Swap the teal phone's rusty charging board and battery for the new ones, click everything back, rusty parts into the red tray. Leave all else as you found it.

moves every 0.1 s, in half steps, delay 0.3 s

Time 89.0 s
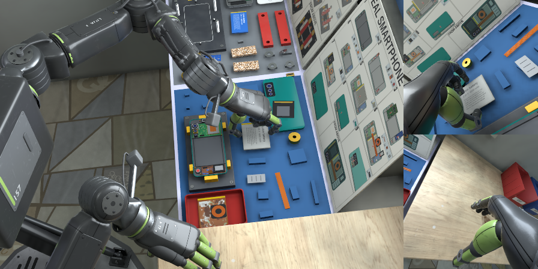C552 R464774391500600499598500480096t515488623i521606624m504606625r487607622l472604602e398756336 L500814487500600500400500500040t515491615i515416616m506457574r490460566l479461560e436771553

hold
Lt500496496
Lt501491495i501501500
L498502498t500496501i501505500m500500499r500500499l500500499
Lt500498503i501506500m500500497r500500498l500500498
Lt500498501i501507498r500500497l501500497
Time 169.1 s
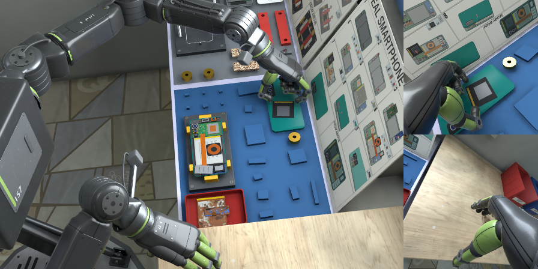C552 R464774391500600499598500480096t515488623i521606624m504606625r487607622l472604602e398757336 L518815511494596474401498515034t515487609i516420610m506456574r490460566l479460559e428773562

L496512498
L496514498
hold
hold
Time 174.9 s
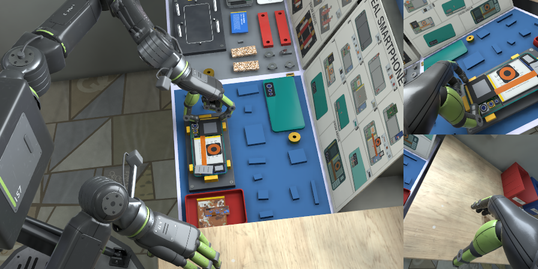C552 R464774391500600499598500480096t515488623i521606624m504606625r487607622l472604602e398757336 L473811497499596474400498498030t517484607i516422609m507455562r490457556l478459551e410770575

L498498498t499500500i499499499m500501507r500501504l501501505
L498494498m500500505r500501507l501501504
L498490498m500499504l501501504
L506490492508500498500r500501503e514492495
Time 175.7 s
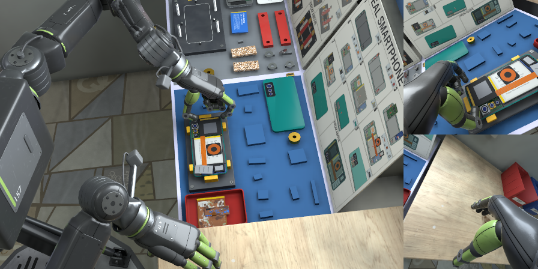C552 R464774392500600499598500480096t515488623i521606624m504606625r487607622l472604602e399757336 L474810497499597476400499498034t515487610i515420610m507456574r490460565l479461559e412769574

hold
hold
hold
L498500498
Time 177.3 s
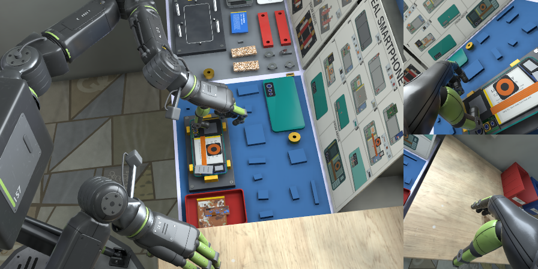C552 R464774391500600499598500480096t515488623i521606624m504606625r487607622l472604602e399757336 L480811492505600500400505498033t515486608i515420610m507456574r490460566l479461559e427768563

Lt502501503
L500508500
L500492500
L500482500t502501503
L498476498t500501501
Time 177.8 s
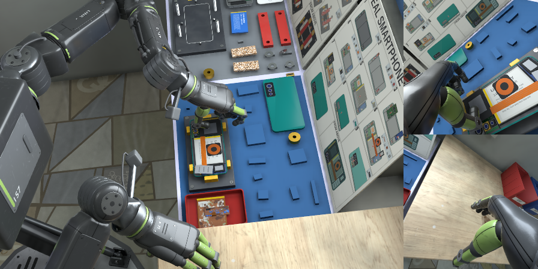C552 R464774391500600499598500480096t515488623i521606624m504606625r487607622l472604602e399757336 L480811492504600500400504498033t515486608i515420610m507456574r490460566l479461559e427768563

L495476482t499500499
L496484460
L499492440
L501494426e544492448
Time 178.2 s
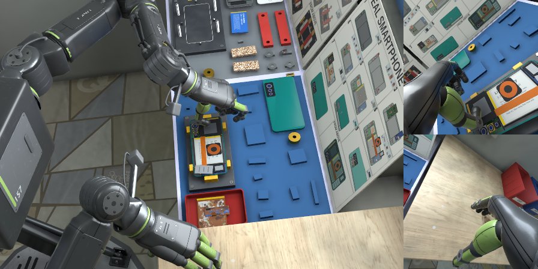C552 R464774392499600499598500480096t515488623i521606624m504606625r487607622l472604602e399757336 L481807493505600500400505498034t516487611i515420610m507456574r490460566l479461559e427767563

L500494420e544490444
L500498418
L500506420
L500512422
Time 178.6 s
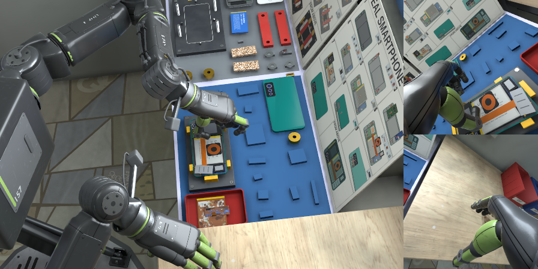C552 R464774391500600499598500480096t515488623i521606624m504606625r487607622l472604602e399757336 L481806479505600500400505498034t516487610i515420610m507456574r490460566l479461559e436766554

L501516436
L500522456
L497524478
L498518492
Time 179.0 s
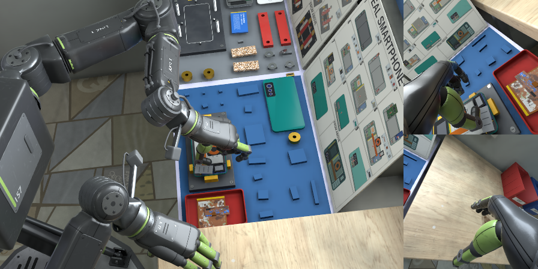C552 R464774391500600499598500480096t515488623i521606624m504606625r487607622l472604602e399757336 L482807462505600500400505498034t516487610i515420610m507456574r490460566l479461559e445765538

L498510500
L496504504
L496500506
L498500506
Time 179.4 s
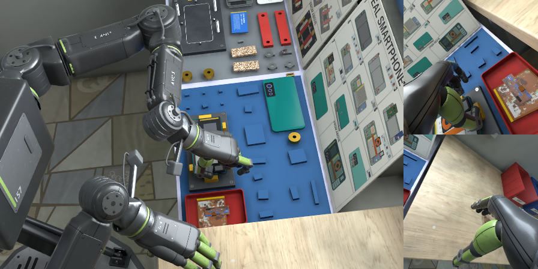C552 R464774391500600499598500480096t515488623i521606624m504606625r487607622l472604602e399757336 L482812458505600500400505498034t516487610i515420610m507456574r490460566l479461559e447768533

L498500504
hold
Lt497499499
hold
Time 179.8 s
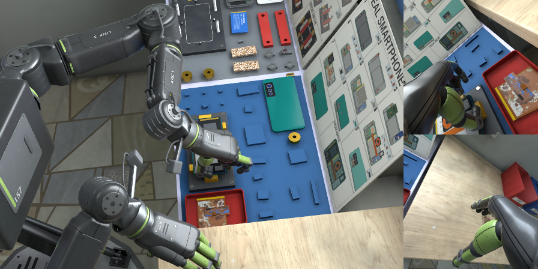C552 R464774391500600499598500480096t515488623i521606624m504606625r487607622l472604602e399757336 L482812459505600500400505498034t517487609i515420610m507456574r490460566l479461559e447768534

Lt496499499
L498498498t500488497i502512497
L500496494
L500490492t500490498e498492504
L498480492t500500499i501504500e498488504
L492478496500510500500t500502500e493490516
L484484503502524500500
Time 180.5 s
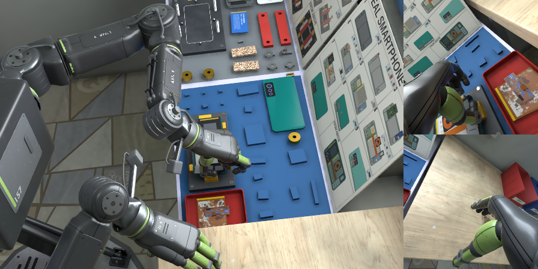C552 R464774392499600499598500480096t515488623i521606624m504606625r487607622l472604602e399757336 L482811459505600500400505498018t517476606i517431608m507456574r490460566l479461559e447768533

L478490507502538502500t500497501
L480492505502552502500t500496500
L482496505502558502500t500499499i500502499
L482498505502560504500t500498498i500505498m500500497r500500498l500499498
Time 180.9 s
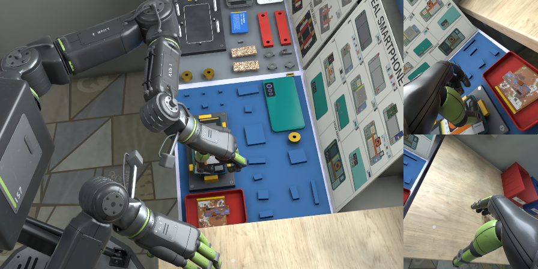C552 R464774391499600499598500480096t515488623i521606624m504606625r487607622l472604602e399757336 L480807459504600500401504510017t517477606i518433608m507456574r490460566l479461559e446765535

Re510498508 L482498503502560504500t500499500i500501500m500501500r500500501l500500501e472504547
L482500503502560502500t500497500i500502500m500500499r500500499l501500500e474502539
L482500505502560502500t500500501i499497501m500500502r500500501l501500501
L482502505502560502500
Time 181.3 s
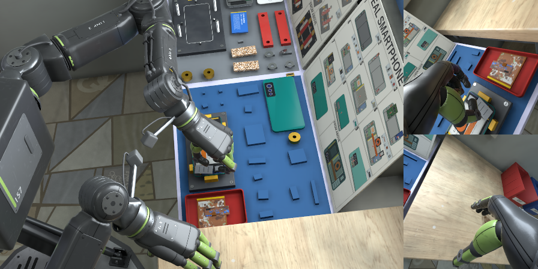C552 R464774392500600499598500480096t515488623i521606624m504606625r487607622l472604602e399757336 L476807460502600501415501552012t517473605i518436607m507456572r490460565l478461558e441766546

L482502503504560502500
L482502503504560504500
L482502503502560504500
L482504503502560502500
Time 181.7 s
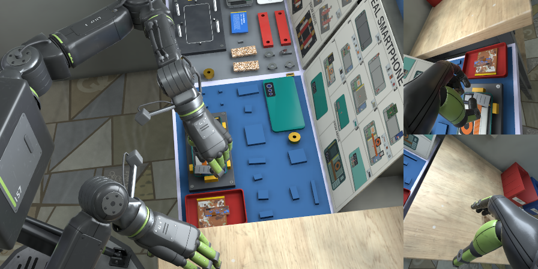C552 R464774391500600499598500480096t515488623i521606624m504606625r487607622l472604602e399757336 L472807461501600502447499585012t517472606i517434608m507456574r490460566l479461559e437767552

L484508503504556502500
L484512503504550502500
L488510503502536502500
L494504500500516500500
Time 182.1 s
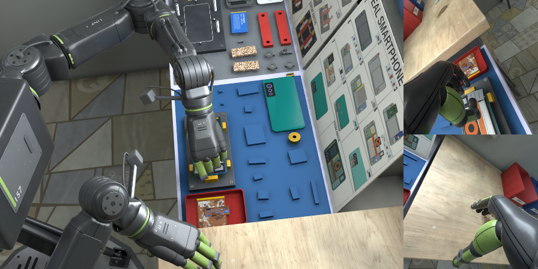C552 R464774391500600499598500480096t515488623i521606624m504606625r487607622l472604602e399757336 L469808462500600504489496599013t517473606i517434608m507456574r490460566l479461559e438769551

hold
L496500498
hold
L498504498
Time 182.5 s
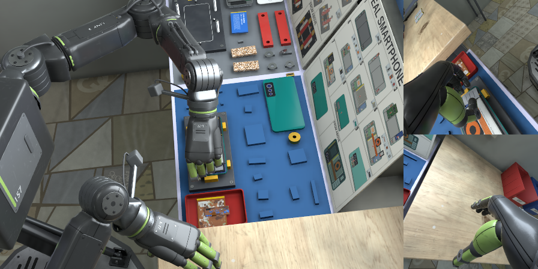C552 R464774391500600499598500480096t515488623i521606624m504606625r487607622l472604602e399757336 L468809463500600505510495599013t517473606i517434608m507456574r490460566l479461559e439772549

L498510498
L498514498
L498516498e494502508
L498512498
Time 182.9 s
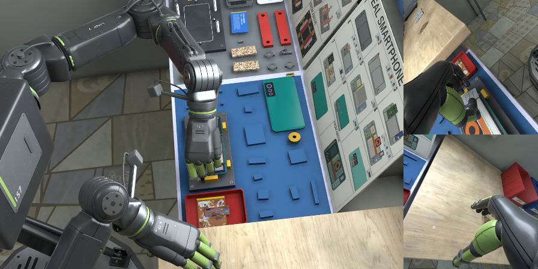C552 R464774391500600499598500480096t515488623i521606624m504606625r487607622l472604602e399757336 L467810463500600505510495599013t517473606i517434608m507456574r490460566l479461559e439772549

hold
hold
Lt501495500i501505500
hold
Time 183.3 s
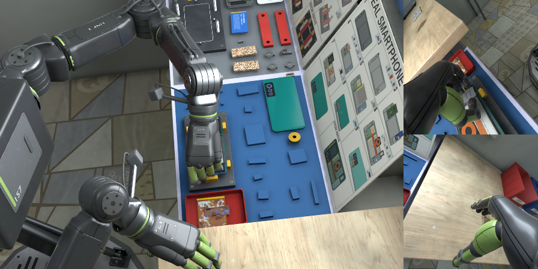C552 R464774391500600499598500480096t515488623i521606624m504606625r487607622l472604602e399757336 L467813463500600505510495599013t517473606i517434608m507456574r490460566l479461559e439772549

L498500498i501505500
Li499500500
Lt500502500i500502499
Lt500499499i501504498m500500498r500500499l500500499
Lm500500497r500500497l500500498
Lt500498499i501505498m500500497l500500497
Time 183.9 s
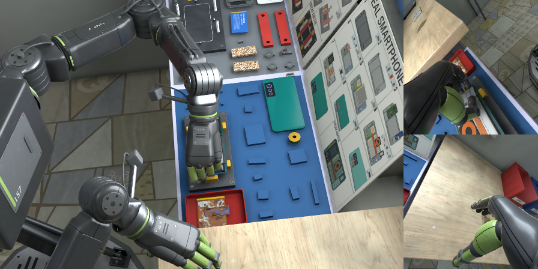C552 R464774391500600499598500480096t515488623i521606624m504606625r487607622l472604602e399757336 L467812463500600505510495599007t518469606i518437608m507456574r490460566l479461559e439772549

Lt500497499m500500497r500500497
Lr500499498
L498498500l500499499
Lm500500499
hold
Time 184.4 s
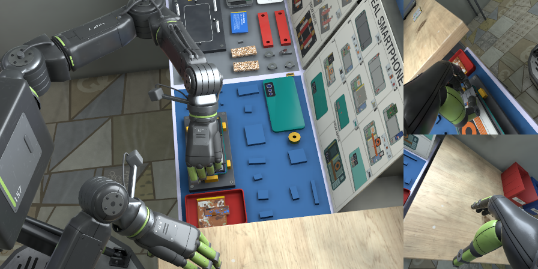C552 R464774391500600499598500480096t515488623i521606624m504606625r487607622l472604602e399757336 L467813463500600505510495599007t518469606i518438607m507456571r490460563l479461557e439772549

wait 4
L498498500
hold
L498496500
L498494500
L498492500
L498490500
L498486498500502500500
L498482498
L498476498500500500500t500497497i500506498
L496482498
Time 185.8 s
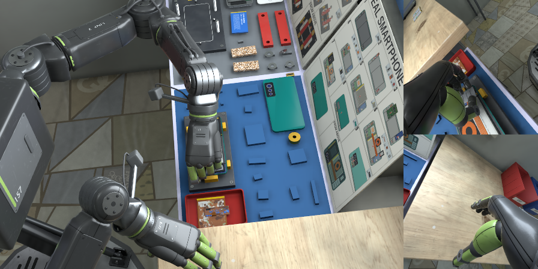C552 R464774391499600499598500480096t515488623i521606624m504606625r487607622l472604602e399757336 L467812463500600505510495599006t518468607i518438608m507456569r490459561l478460556e439772549

L498490498
hold
hold
hold
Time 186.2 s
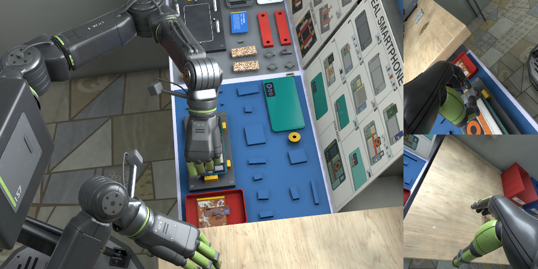C552 R464774391500600499598500480096t515488623i521606624m504606625r487607622l472604602e399757336 L467808463500600505511495599006t518469606i518439608m507456569r490459561l478460556e439770549

L496502496500490500500
L496502496500480500500
L498502496500476500500
L498504496500478500500
L498506496500486498500
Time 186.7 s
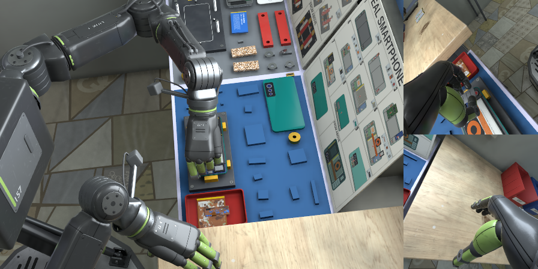C552 R464774391500600499598500480096t515488623i521606624m504606625r487607622l472604602e399757336 L467808463500600505508495600006t518469606i518439608m507456569r490459561l478460556e439770549

L496508498
L498510498
L498512498
hold
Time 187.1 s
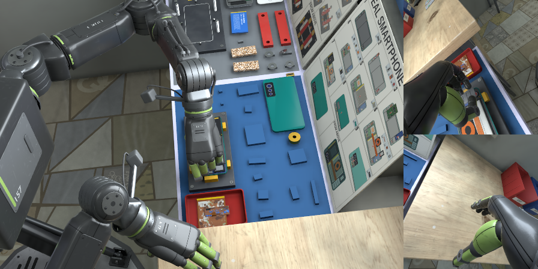C552 R464774391500600499598500480096t515488623i521606624m504606625r487607622l472604602e399757336 L467809462499600505493495600006t518469606i518439608m507456569r490459561l478460556e438770551

hold
hold
L498500498t500498499i500503499
L498502498t501500500i500501500
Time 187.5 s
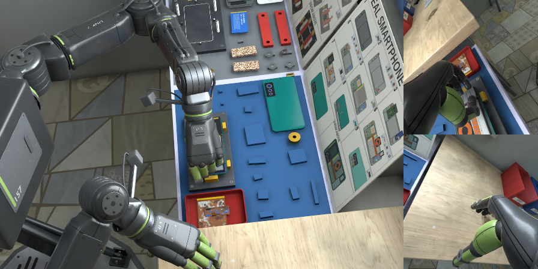C552 R464774391500600499598500480096t515488623i521606624m504606625r487607622l472604602e399757336 L467811462499600505492495600006t518468606i518438608m507456569r490459561l478460556e438771551

Lt500502500i500498500
Lt500505500i500495500
hold
Lt500502500i499497500m500500501r500500501l500500501
Lm500500503r500500502l500500502
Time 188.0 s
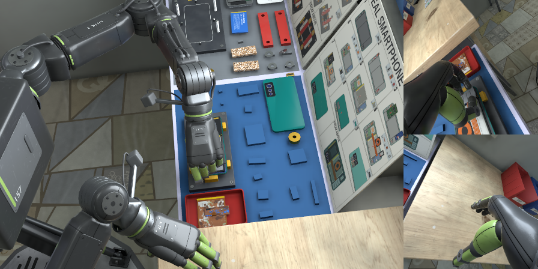C552 R464774391500600499598500480096t515488623i521606624m504606625r487607622l472604602e399757336 L467812462499600505492495600007t517469606i518438608m507456569r490459561l478460556e438771551

Li500500499m500500504r500501503l501501503
Lr500501503
Lm500500502r500500502l500500501
Lr500500501l500500501
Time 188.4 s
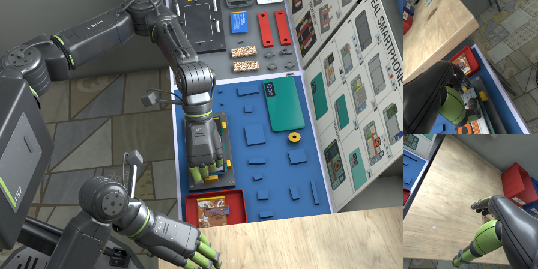C552 R464774391500600499598500480096t515488623i521606624m504606625r487607622l472604602e399757336 L467812462499600505492495600013t518473606i517434608m507456571r490459563l478460557e438771551

Lr500500501
L498498498
L498492498
L498486496498500500500
L509490482488500501500
L519496471480500499500
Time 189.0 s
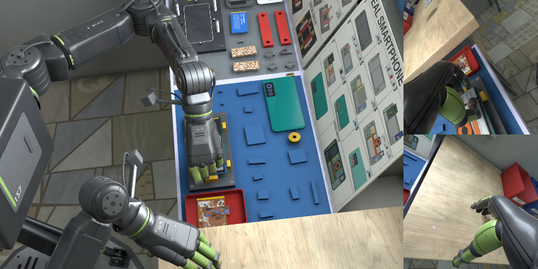C552 R464774391500600499598500480096t515488623i521606624m504606625r487607622l472604602e399757336 L467812462499600505492495600013t518473606i518434608m507457574r490460566l479461559e438771551

L513500477486500499500
hold
hold
hold
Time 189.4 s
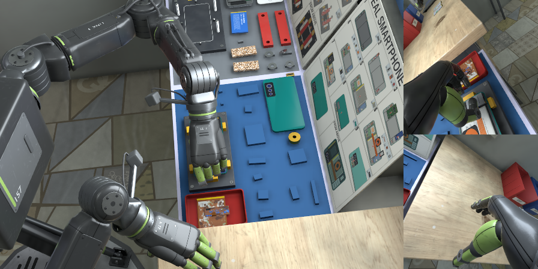C552 R464774391500600499598500480096t515488623i521606624m504606625r487607622l472604602e399757336 L470810458499600495493504600013t518473606i518434608m507456574r490460566l479461559e438773550

L498504498
L498510498
L496512498
L496510498
L498508500
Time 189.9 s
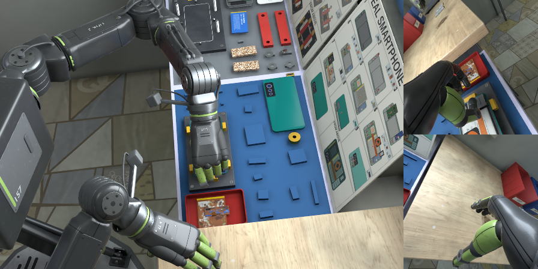C552 R464774391500600499598500480096t515488623i521606624m504606625r487607622l472604602e399757336 L470810458500600495493505600013t518473606i518434608m507456574r490460566l479461559e438773550

L498512498
L498516498
L498518498t500501502
hold
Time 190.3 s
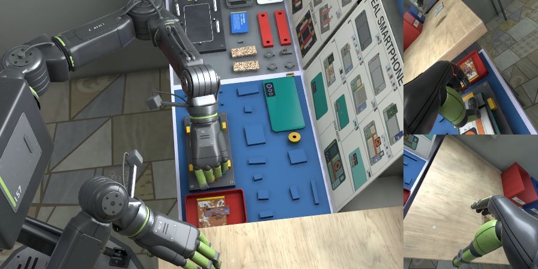C552 R464774391500600499598500480096t515488623i521606624m504606625r487607622l472604602e399757336 L470812458500600495493505600012t517472605i518434608m507456574r490460566l479461559e438774550

hold
L496500498t499502503
L496484498t499502504e496490506
L498476496
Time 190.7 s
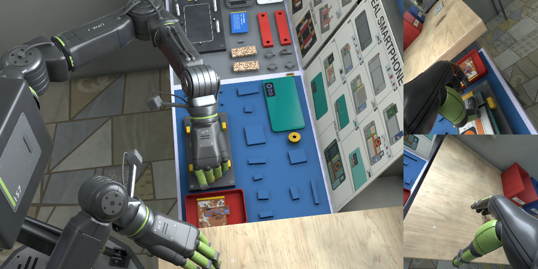C552 R464774392500600499598500480096t515488623i521606624m504606625r487607622l472604602e399757336 L470812458500600495492505600011t518471604i518434608m507456574r490460566l479461559e438774550

L498472498t500501500
L496466498t501499498
L496458498
L496458498t500499499
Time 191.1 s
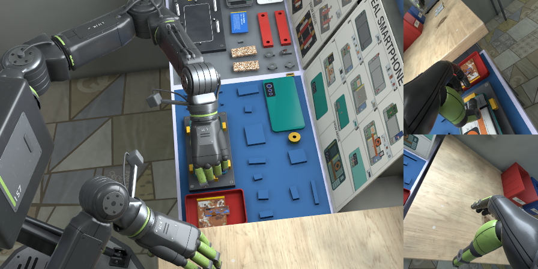C552 R464774391499600499598500480096t515488623i521606624m504606625r487607622l472604602e399756336 L470809458500600495492505600013t517473608i518434608m507456574r490460566l479461559e438772550

L498466498
L498480498
hold
hold
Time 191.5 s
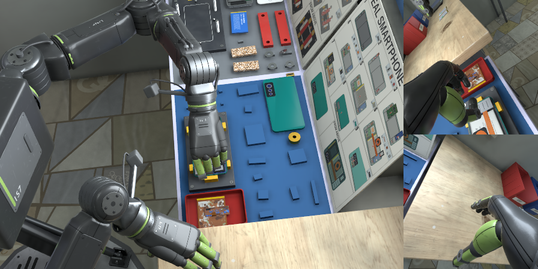C552 R464774391499600499598500480096t515488623i521606624m504606625r487607622l472604602e399756336 L470801458500600495492505600012t518472606i518434608m507456574r490460566l479461559e439769549

hold
Lt500501501i500499502m499500501
Lt501507509i499491511m499499512
Lt500520517i501476517m498486535
Lt499531515i503467512m499463546
Lt500531506i506474504m501443535
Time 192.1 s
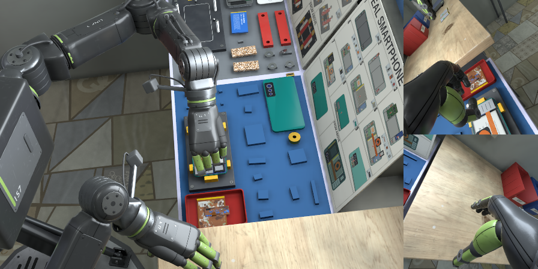C552 R464774391500600499598500480096t515488623i521606624m504606625r487607622l472604602e399756336 L470799458500600495492505600013t517473607i517433610m506457575r490460566l479461559e439768549

Lt498519500i506487500m502454515
Lt498509499i504496500m502473502
Li501499500
Lm500497499
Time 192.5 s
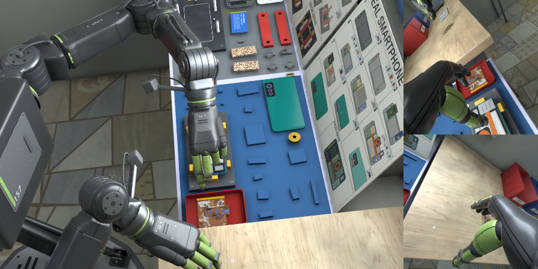C552 R464774391500600499598500480096t515488623i521606624m504606625r487607622l472604602e399756336 L470799458500600495492505600089t517507624i521396625m505410626r490460566l479461559e439768549

hold
L506498508500494500500t500491502i500505501m500505500
L523496527500484500500m500505500
L542494548500468500500t500493501i500504500m500505500
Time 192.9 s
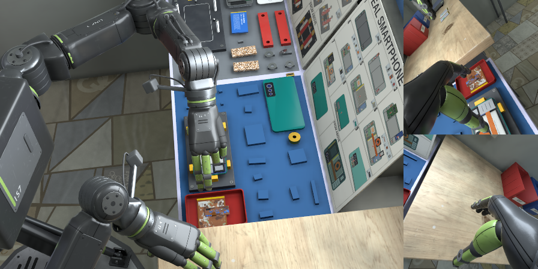C552 R464774391500600499598500480096t515488623i521606624m504606625r487607622l472604602e399756336 L470799458500600495492505600096t515512623i524394624m507394625r490460566l479461559e439768549

L555494566500452502500m500505500
Re510498510 L563494575502444502500e466488542
L566492579502440500500
L566492577502438500500i501496498
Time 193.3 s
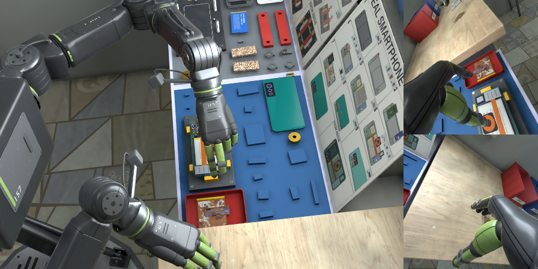C552 R464774391500600499598500480096t515488623i521606624m504606625r487607622l472604602e399756336 L477798466500600495475505597087t515503625i523404627m506400625r490460566l479461559e436768553

L568498577502438502500i501496498
L568502577502440502500t500497500i500493498m500502500
L568504577502440500500t500491501i500496499m500504500r500500498l500500499
L566504577504438500500t500501500i500497498m499500500r500500501l501500500
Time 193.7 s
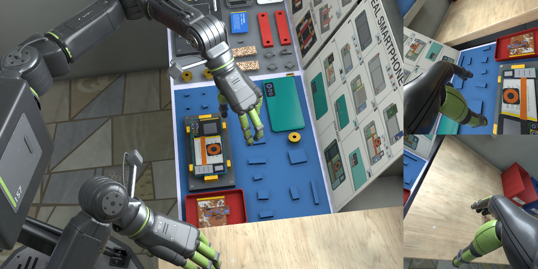C552 R464774391500600499598500480096t515488623i521606624m504606625r487607622l472604602e398756336 L493797483501600496434504575085t515503625i523405627m506403625r490460566l479461559e430766560

L566506577504438502500m500499500r500500501e506492494
L559518567502440502500m500498500r500500501l500500501
L548542554502444500500i501497498
L532554535502454500500i501496498
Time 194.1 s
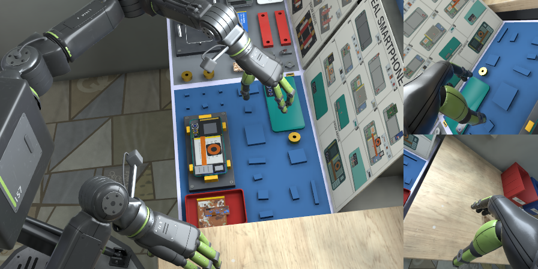C552 R464774391500600499598500480096t515488623i521606624m504606625r487607622l472604602e398756336 L508798501501600498407502537081t515500625i523403627m506404625r490460566l479461559e429765561

L515548515502468500500i500494498
L502534502502482500500t500493501i500495499m500504500r500500499l501500499
L498516498502492500500t500486501i500498500m500507500r500500497l501500497
Lt500482501i500503501m500509500
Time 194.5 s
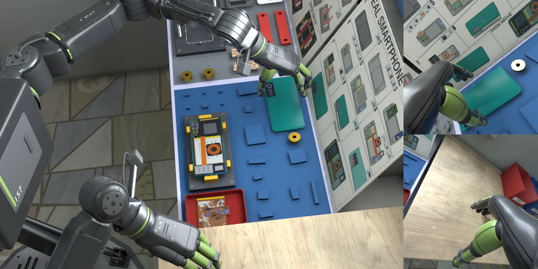C552 R464774392499600499598500480096t515488623i521606624m504606625r487607622l472604602e398756336 L518807512500600499400500499084t515503625i524405627m506403625r490460566l478461560e431766559

Lt500507499i500499499m500496500r500500501l500500501
hold
L496506496i501496498
L494520492500496500500i501496498
